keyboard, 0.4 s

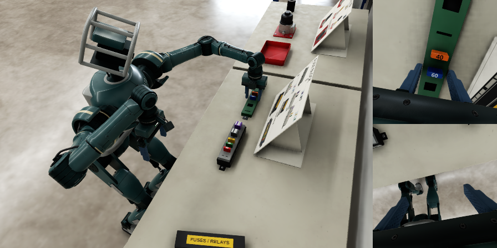R -172 768 716, 0 100 0, -42 0 -91, 110. L 247 973 1193, 0 100 0, 91 0 -41, 50. Base. Camera 1012, -6 69 72, 100 8 0

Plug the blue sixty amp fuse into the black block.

L> w1 x40
